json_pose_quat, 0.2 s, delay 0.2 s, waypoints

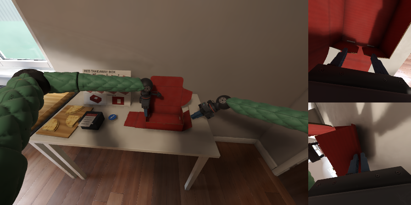R 725 -214 72, 1 74 -67, -1 -67 -74, 9. L 739 109 90, 0 0 -100, -100 2 0, 71. Base. Head 5 38. Camera 147 5 640, 78 7 -62, 9 -100 0
{"right": {"position": [0.725, -0.214, 0.072], "rotation": [0.405, -0.914, 0.007, -0.001], "gripper": 0.009}, "left": {"position": [0.739, 0.109, 0.090], "rotation": [0.002, -0.700, 0.714, 0.000], "gripper": 0.071}, "base": [0.000, 0.000, 0.000], "head": [0.088, 0.662]}

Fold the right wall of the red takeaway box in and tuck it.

{"right": {"position": [0.727, -0.208, 0.066], "rotation": [0.421, -0.907, 0.007, -0.002], "gripper": 0.056}, "left": {"position": [0.736, 0.109, 0.080], "rotation": [0.000, -0.701, 0.713, 0.002], "gripper": 0.072}, "base": [0.000, 0.000, 0.001], "head": [0.080, 0.665]}
